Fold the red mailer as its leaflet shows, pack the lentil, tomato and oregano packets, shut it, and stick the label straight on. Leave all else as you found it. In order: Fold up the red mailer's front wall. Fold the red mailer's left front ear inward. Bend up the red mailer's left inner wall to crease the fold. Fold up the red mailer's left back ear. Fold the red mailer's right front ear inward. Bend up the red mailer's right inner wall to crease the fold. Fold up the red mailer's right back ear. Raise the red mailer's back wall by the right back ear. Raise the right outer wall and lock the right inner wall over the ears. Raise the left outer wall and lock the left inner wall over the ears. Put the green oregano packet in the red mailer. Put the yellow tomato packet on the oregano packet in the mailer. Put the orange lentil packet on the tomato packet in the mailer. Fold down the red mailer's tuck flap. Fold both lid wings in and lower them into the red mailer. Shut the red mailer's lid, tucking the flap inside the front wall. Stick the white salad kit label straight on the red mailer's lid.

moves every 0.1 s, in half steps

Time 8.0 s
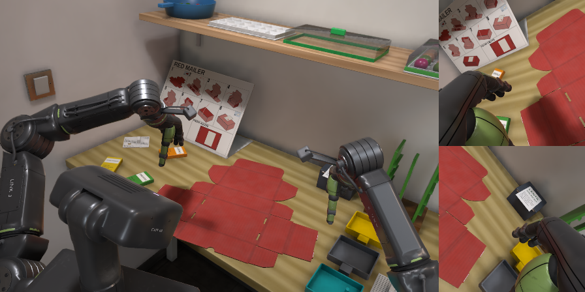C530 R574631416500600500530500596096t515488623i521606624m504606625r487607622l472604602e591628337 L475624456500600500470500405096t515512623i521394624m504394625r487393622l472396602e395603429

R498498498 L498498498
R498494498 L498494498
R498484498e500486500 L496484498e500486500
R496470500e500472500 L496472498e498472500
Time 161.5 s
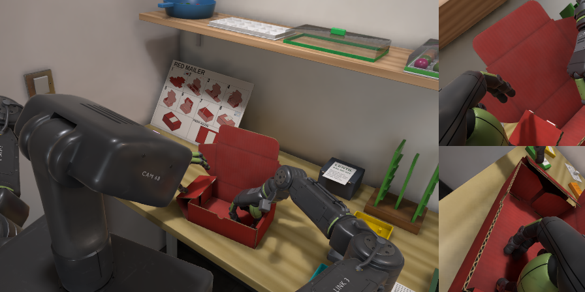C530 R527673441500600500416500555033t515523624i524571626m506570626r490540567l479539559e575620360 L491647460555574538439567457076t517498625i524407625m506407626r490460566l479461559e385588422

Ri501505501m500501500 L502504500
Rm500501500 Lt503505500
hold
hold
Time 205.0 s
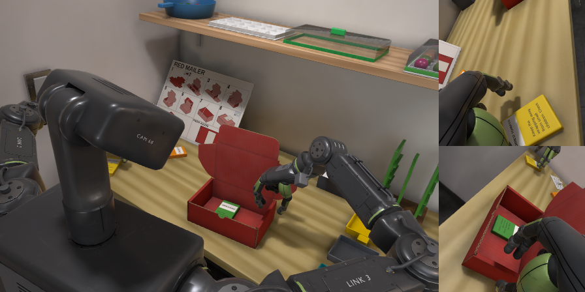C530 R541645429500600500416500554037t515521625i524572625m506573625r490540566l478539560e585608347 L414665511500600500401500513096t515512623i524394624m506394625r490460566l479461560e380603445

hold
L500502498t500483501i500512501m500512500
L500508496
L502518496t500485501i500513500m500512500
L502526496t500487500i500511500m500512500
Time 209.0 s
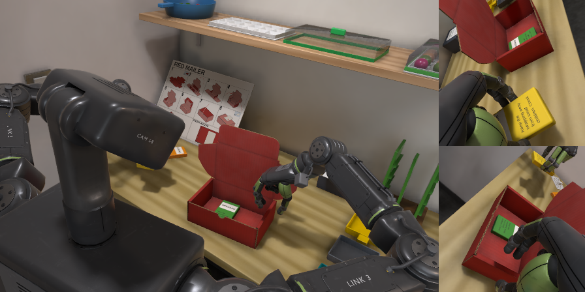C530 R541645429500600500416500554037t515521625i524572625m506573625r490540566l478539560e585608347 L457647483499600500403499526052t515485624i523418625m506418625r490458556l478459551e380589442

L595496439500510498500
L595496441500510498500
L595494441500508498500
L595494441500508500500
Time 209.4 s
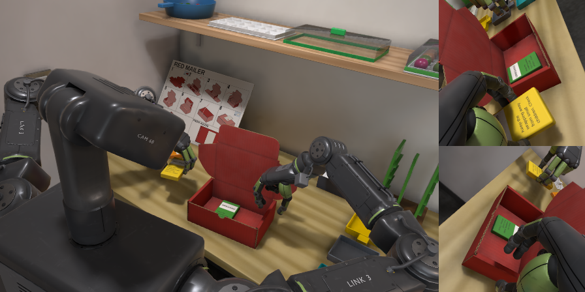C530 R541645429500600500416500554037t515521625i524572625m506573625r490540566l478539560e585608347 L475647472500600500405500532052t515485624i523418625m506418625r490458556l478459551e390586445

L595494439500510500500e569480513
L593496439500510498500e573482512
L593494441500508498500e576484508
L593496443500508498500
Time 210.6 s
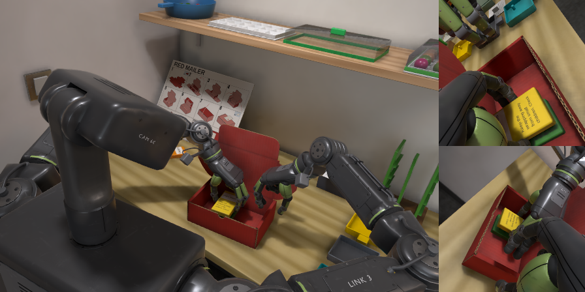C530 R541645429500600500416500554037t515521625i524572625m506573625r490540566l478539560e585608347 L515662452500600500410500544052t515485624i523418625m506418625r490458556l478459551e424590449

L498530498
L498522498
L498514500
L498508500
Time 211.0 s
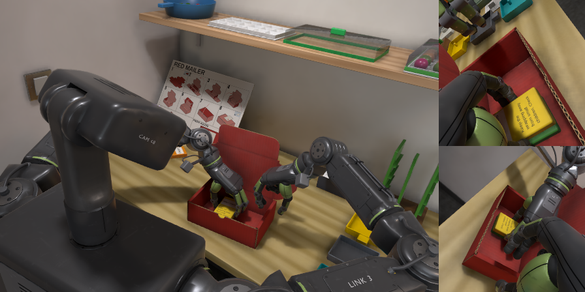C530 R541645429499600500416499554037t515521625i524572625m506573625r490540566l478539560e585608347 L515668451500600500410500544052t515485624i523418625m506418625r490458556l478459551e425593450

hold
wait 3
L496498500
L494500500
hold
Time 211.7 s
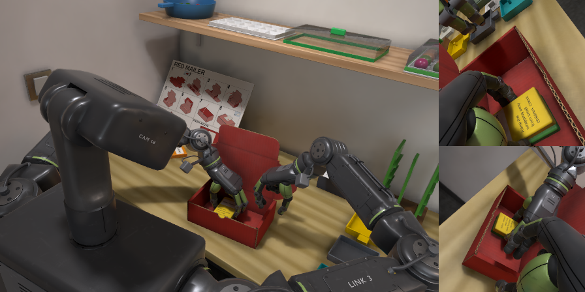C530 R541645429499600500416499554037t515521625i524572625m506573625r490540566l478539560e585608347 L514668452501600500410500544052t515485624i523418625m506418625r490458556l478459551e425593450

L496498500
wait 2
Lt500494500i500503500m500503500
Lt499500500i500500501m500501500
L498500498t500502500i500498500m500498500
Lt500504500i500496500m500496500
Lt500512500i500490499m500489500r500501502l500500502
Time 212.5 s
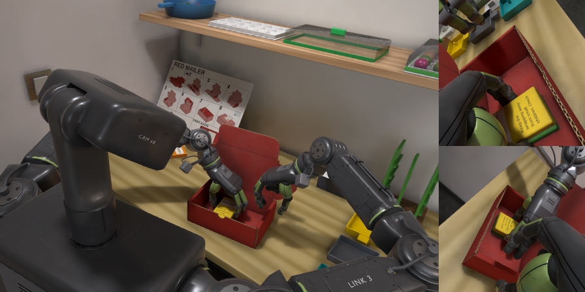C530 R541645429499600500416499554037t515521625i524572625m506573625r490540566l478539560e585608347 L514669452500600500410500544059t515489624i524415626m506415625r490458556l478459552e425593450

Lt500524499i500479499m500478500r500501504l500501503
Lt500522499i500481499
Lr500501506l501501505
hold
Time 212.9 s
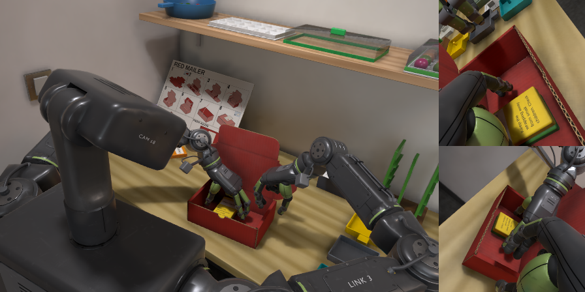C530 R541645429499600500416499554037t515521625i524572625m506573625r490540566l478539560e585608347 L514669452500600500410500544096t515512623i524395625m506394625r490460562l478461556e425593450

Lr500501505l501501504
Lr500500502l500500502
Lr500500502
L498490500
L498480500
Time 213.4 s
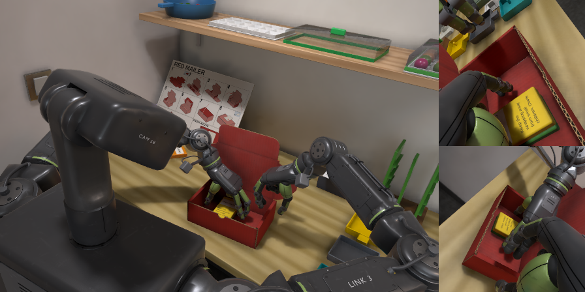C530 R541645429499600500416499554037t515521625i524572625m506573625r490540566l478539560e585608347 L514668452500600500410500544096t515512623i524396625m506394625r490460566l478461559e425593450

L496462498
L490446493
L481432492498498498500
L468428494498496494500
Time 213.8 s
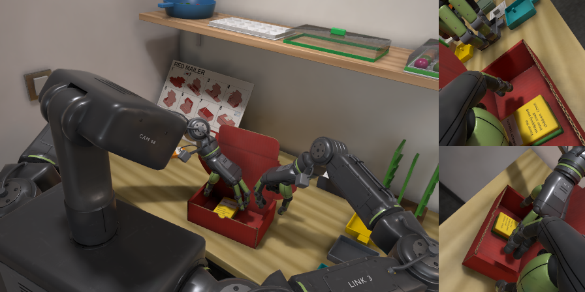C530 R541645429499600500416499554037t515521625i524572625m506573625r490540566l478539560e585608347 L513658451501600500410501543096t515512623i523396625m506394625r490460566l478461559e421587449

L450436504495488482500
L424454520491476465500
L403468533488466453500
L395478538488462447500
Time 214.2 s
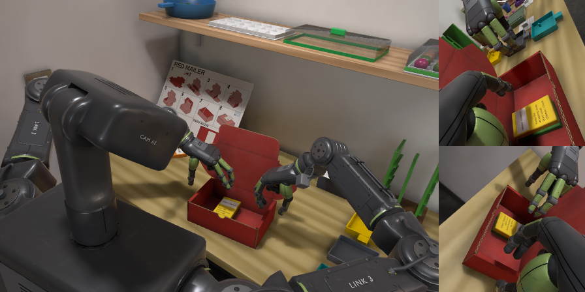C530 R541645429499600500416499554037t515521625i524572625m506573625r490540566l478539560e585608347 L499647455524597496407524527096t515512623i523396625m506394625r490460566l478461559e394589447

L396484542488460449500
L400488546492456453500
L408492553497454464500
L415496558500450474500
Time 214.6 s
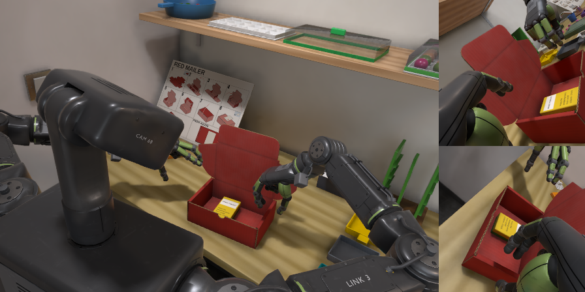C530 R541645429500600500416500554037t515521625i524572625m506573625r490540566l478539560e585608347 L479644466556583504418556496096t515512623i523396625m506394625r490460566l478461559e364605435

L427498563501450484500
L439500563501452490500
L455500559498456496500
L472500546498466500500
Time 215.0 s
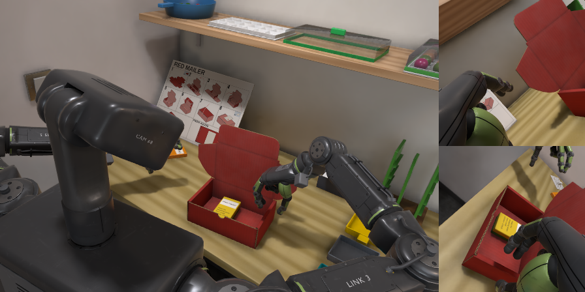C530 R541645429500600500416500554037t515521625i524572625m506573625r490540566l478539560e585608347 L466644481558578525429563468096t515512623i523396625m506394625r490460566l478461559e356606427

L487498537498474504500
L489500533495478508500
L489496533495478508500e521454514
L488500531496478506500e517472511
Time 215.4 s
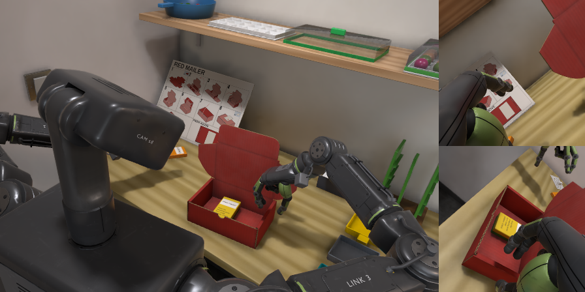C530 R541645429500600500416500554037t515521625i524572625m506573625r490540566l478539560e585608347 L463644490550580533435560454096t515512623i523396625m506394625r490460566l478461559e359596429

L487502543493470510500e527470518
L483500569489454513500e546458530
L488504583481442515500e571448542
L501508588473436512500e592452551
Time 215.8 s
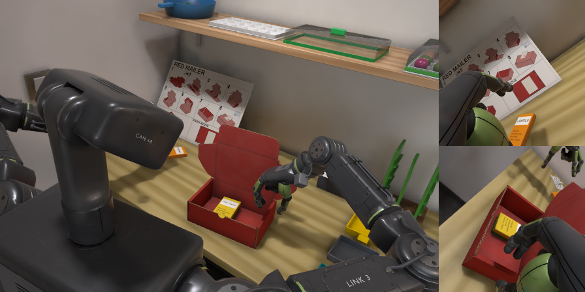C530 R541645429500600500416500554037t515521625i524572625m506573625r490540566l478539560e585608347 L459645504532587538449550430096t515512623i523396625m506394625r490460566l478461559e368588434

L513512589467432509500e612470559
L521512588461430509500e624494560
L524514580461434507500e622518554
L523512566468442504500e613536545
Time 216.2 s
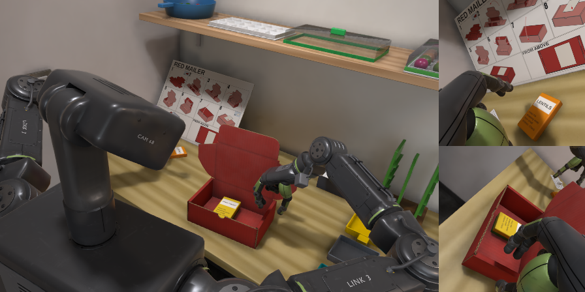C530 R541645429500600500416500554037t515521625i524572625m506573625r490540566l478539560e585608347 L462648523509597523488524404096t515512623i523396625m506394625r490460566l478461559e393585446

L518510558474448504500e610544535
L512514551476456502500e610542525
L511518541480466502500e605542514
L509520535486472503500
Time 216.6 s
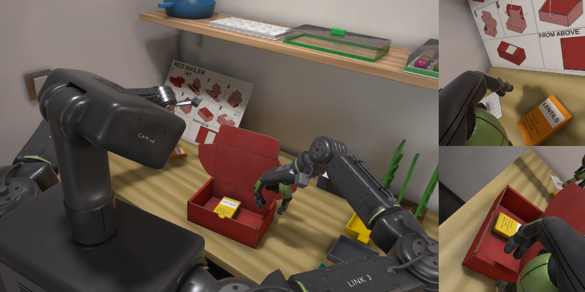C530 R541645429500600500416500554037t515521625i524572625m506573625r490540566l478539560e585608347 L465652534502600506520505402096t515512623i523396625m506394625r490460566l478461559e415594451

L508528527490476501500
L503540514494486500500
L498548504498494500500
L496540500
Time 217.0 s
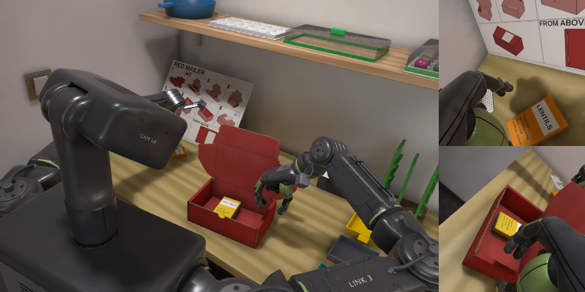C530 R541645429499600500416499554037t515521625i524572625m506573625r490540566l478539560e585608347 L466661538501600499531499405096t515512623i523396625m506394625r490460566l478461559e429603451

L498526498
L498512498
hold
hold
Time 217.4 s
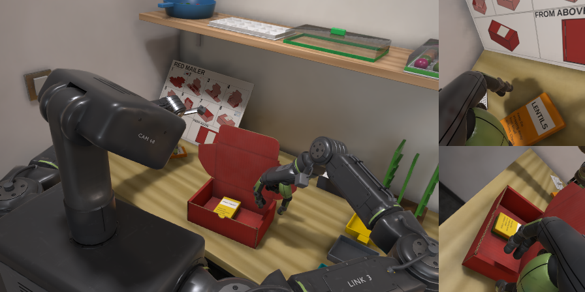C530 R541645429500600500416500554037t515521625i524572625m506573625r490540566l478539560e585608347 L466665538501600500531500405096t515512623i523396625m506394625r490460566l478461559e429606451

hold
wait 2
L496496494
hold
hold
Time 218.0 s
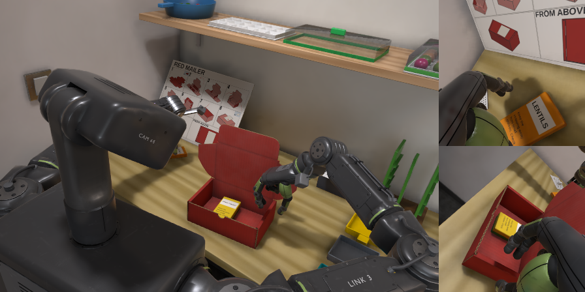C530 R541645429500600500416500554037t515521625i524572625m506573625r490540566l478539560e585608347 L466665538501600500531500405096t515512623i523396625m506394625r490460566l478461559e429605451

hold
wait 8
L498504496t500496501i500502500m500503500
L498510498t500484501i500512500m500512500
L498520498t500484501i500511500m500512500
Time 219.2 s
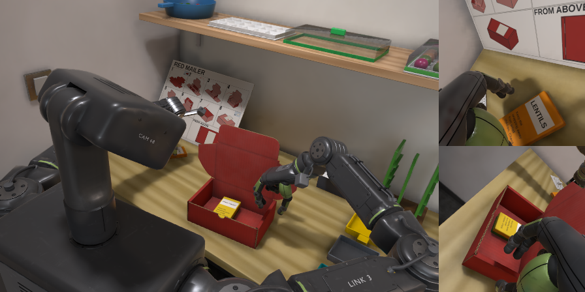C530 R541645429500600500416500554037t515521625i524572625m506573625r490540566l478539560e585608347 L466666538501600500531500405093t515507624i523400626m506398625r490460566l478461559e429606451

L500526498t500487500m500512500
L500526500t500488500i500509499m500512500
L498522498t500486500i500512500m500512500
L498514496t500485500i500513500m500512500
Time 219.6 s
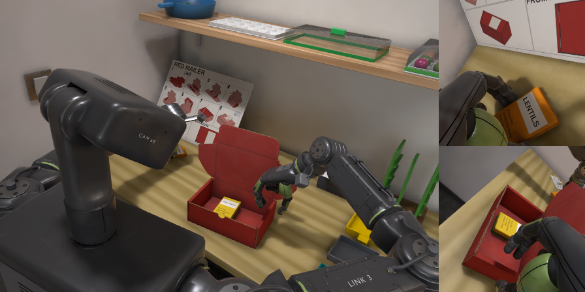C530 R541645429500600500416500554037t515521625i524572625m506573625r490540566l478539560e585608347 L467672538501600500531500405056t515487624i523416625m506416625r490460566l478461559e431610451

L498506496t500488500i500512500m500512500
Lt500499500i500501500m500500499l501500500
L498502496t501494499i500502500m500501499r500500498l501500499
Lt501488499i500504500m500503499r500500497l501500497
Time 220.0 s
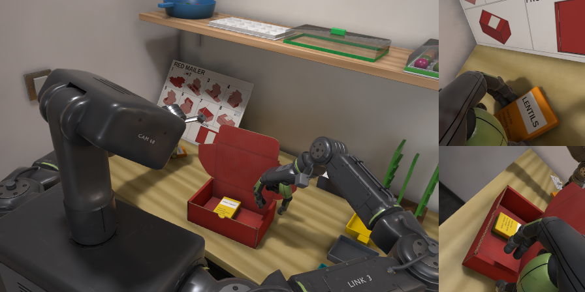C530 R541645429500600500416499554037t515521625i524572625m506573625r490540566l478539560e585608347 L467672538501600500531500405055t515487624i524417625m506417625r490460565l479461559e432611450

Lt501486498i500506499m500505499
Li499507499m500506499r500500497
Lm500507499r500500497l501500498
Ll501499498
Lr500500497l500499498
hold
Lt501486499i500507500m500506500r500499497l500500498
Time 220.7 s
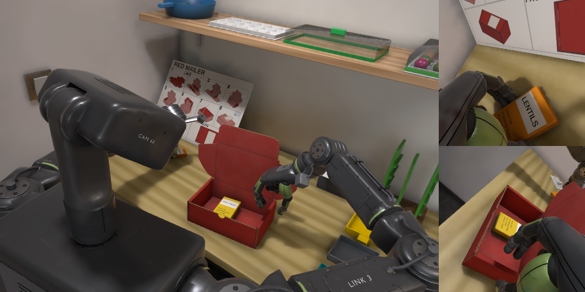C530 R541645429499600500416499554037t515521625i524572625m506573625r490540566l478539560e585608347 L467673538501600500531500405053t515486624i523418625m506418625r490460560l479460554e432611450

hold
Lr500499498l500499498
hold
hold
L498492496r500499499l500499499
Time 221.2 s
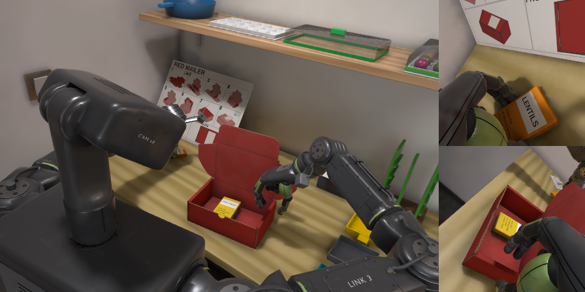C530 R541645429500600500416499554037t515521625i524572625m506573625r490540566l478539560e585608347 L467672538501600500531500405053t515486625i524418625m506417625r490459557l478459552e432611450

L498480496
L496462496
L495444490r500499499
L491426481e472446504
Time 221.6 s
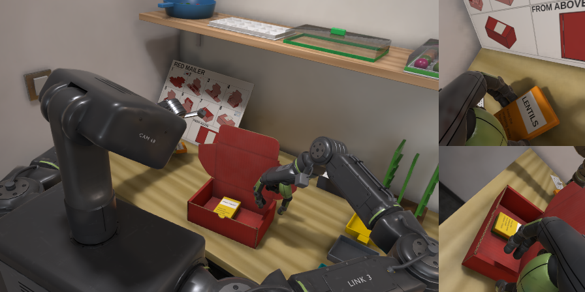C530 R541645429499600500416500554037t515521625i524572625m506573625r490540566l478539560e585608347 L466668538501600500531500405053t515486625i524418625m507417625r490458557l478458551e429606451

L486420477
L488434479
L491454483
L497476490
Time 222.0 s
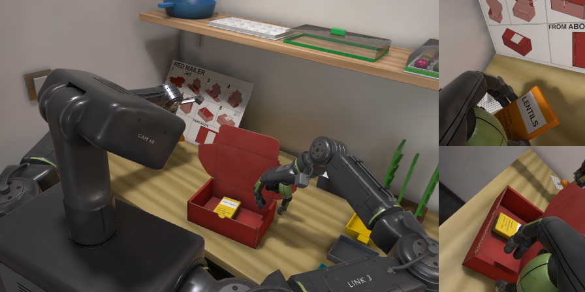C530 R541645429500600500416499554037t515521625i524572625m506573625r490540566l478539560e585608347 L464653534501600500531500405053t515486625i524418625m507417625r490458556l478458551e421596451

L498490496
hold
hold
Lt502487498r499499500
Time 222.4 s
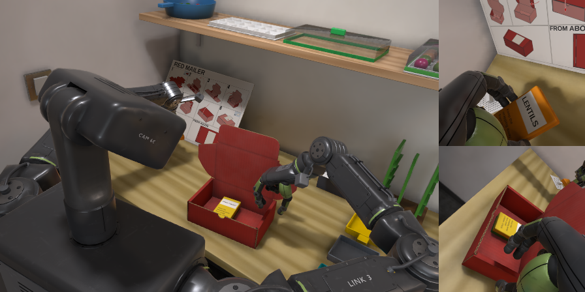C530 R541645429500600500416500554037t515521625i524572625m506573625r490540566l478539560e585608347 L464652534501600500531500405053t515486625i524418625m507417625r490458556l478458551e421595451

hold
B496500500
B484500499
B470500499
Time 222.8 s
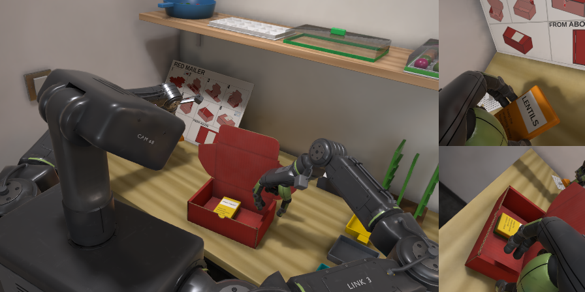C530 R540646427499600499416500554037t515521625i524572625m506573625r490540566l478539560e584608344 L463653532500600499531499405053t516486624i524418625m507417626r489457556l478458551e419595449

L493490485502500500500 B462500499
B466500499
B481500499
hold
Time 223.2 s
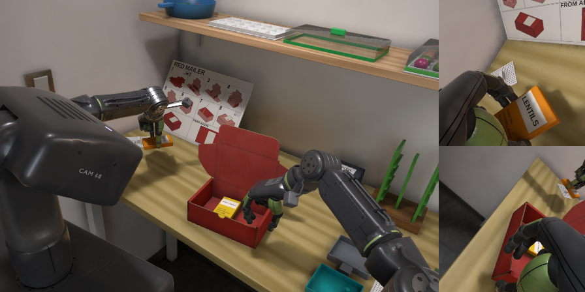C530 R532644412500600502416499554037t515521625i524572625m506573625r490540566l478539560e578608332 L455649517501600501531501405053t516486624i524418625m507417626r489457556l478458551e413595437

L513516519
hold
hold
hold
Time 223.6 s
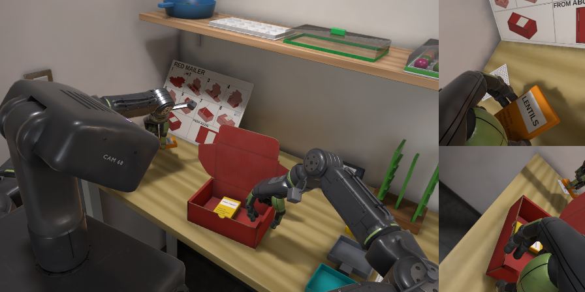C530 R535646417499600500416500554037t515521625i524572625m506573625r490540566l478539560e578608333 L458652521500600500531500405053t516486624i524418625m507417626r489457556l478458551e414596438

hold
hold
hold
hold
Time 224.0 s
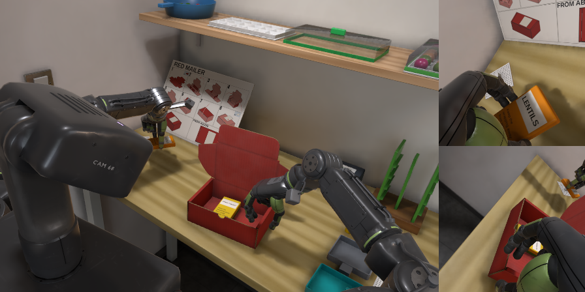C530 R534645415500600500416500554037t515521625i524572625m506573625r490540566l478539560e578608333 L457652520500600500531500405053t516486624i524418625m507417626r489457556l478458551e414595438

R502500506 L500490500
R503496508 L496474496t500487499
R505496516 L496454494
R508498527 L498440494
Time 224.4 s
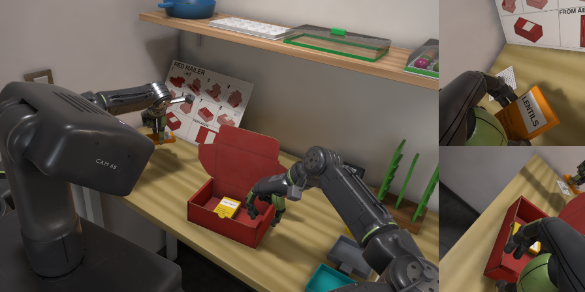C530 R535645419499600500416500554037t515521625i524572625m506573625r490540566l478539560e577608335 L457645520500600500531500405053t516486625i524418625m507418626r489457556l478458551e413593437

R509500533 L500422496
R511502533 L502414494
R512500531 L508428477500502500500
R512500531 L516454453500504500500e483464493
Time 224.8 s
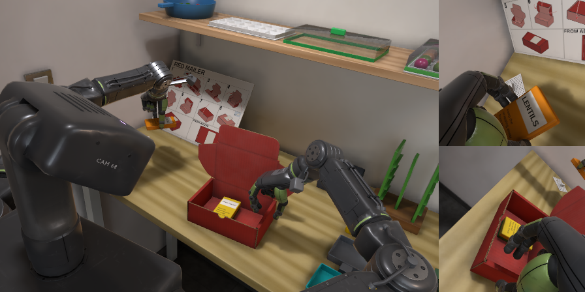C530 R538646425499600500416500554037t515521625i524572625m506573625r490540566l478539560e575608341 L458631518500600500530500405053t516486625i524418625m507418626r489457556l478458551e414587436

R510498531 L526486430500506500500e467468491
R510500531 L533512414500508500500e462478493
R510500531 L537526407500510500500e468488496
R510502529 L539526405500510500500e480490496
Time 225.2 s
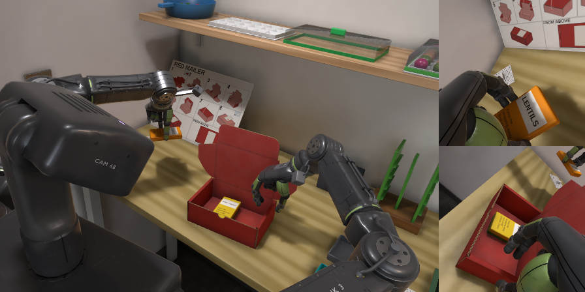C530 R540647433499600500416499554037t515521625i524572625m506573625r490540566l478539560e571608348 L466633499500600501524501403053t516486625i524418625m507418626r489457556l478458551e405581434

R506506523 L539526405498508500500e490494497
R503510512 L539526405498508500500e498494498
R500516504 L539526405498510500500e506494498
R498518500 L539526405498510500500e514492497
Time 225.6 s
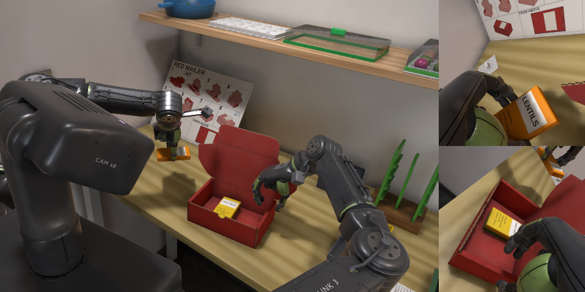C530 R541650436499600500416500554037t515521625i524572625m506573625r490540566l478539560e569609351 L474639478500600500517500401053t516486625i524418625m507418626r489457556l478458551e403579433

R498520500 L539526405500510500500e520498500
R496522500 L543524409500512500500e528500500
R496520500 L554520422498520500500e536500501
R496518498 L567514435498530500500e544504501
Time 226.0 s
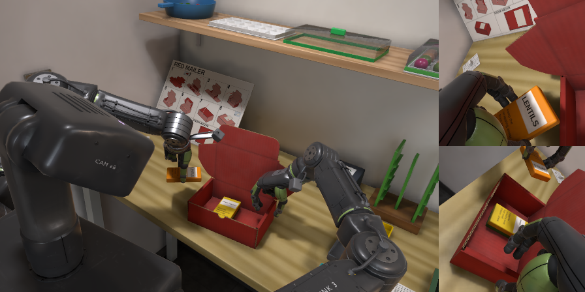C530 R541654437499600500416500554037t515521625i524572625m506573625r490540566l478539560e569612351 L485645460500600500505500400053t516486625i524418625m507418626r489457556l478458551e409578433

R498514498 L582508450500544500500e548508500
R498510498 L593504463500552500500e550512500
L597502469498554500500e550514500
L590506473498552500500e548518500
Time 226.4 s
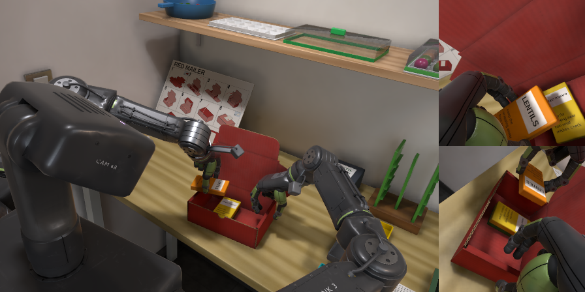C530 R541656437499600500416499554037t515521625i524572625m506573625r490540566l478539560e569613351 L505646452499600500467499405053t516486625i524418625m507418626r489457556l478458551e419580432

L572522481500540498500e540524501
R496498498 L547536492500526498500
L524546502500514498500
L508552505
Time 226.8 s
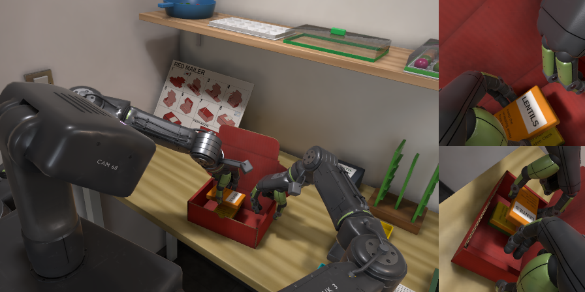C530 R540656437499600500416499554037t515521625i524572625m506573625r490540566l478539560e569613351 L514655450500600499452499413053t516486625i524418625m507418626r489457556l478458551e426585433

R498498500 L500546504
L498536502
L498526500
L496520498
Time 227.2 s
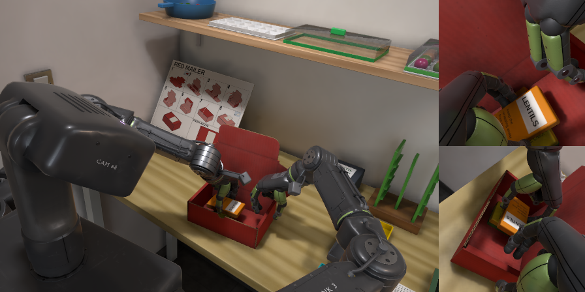C530 R541657437499600500416499554037t515521625i524572625m506573625r490540566l478539560e569613351 L514663451500600500452500412053t516486625i524418625m507418626r489457556l478458551e428591434

L496512498
L498506498
hold
hold
hold
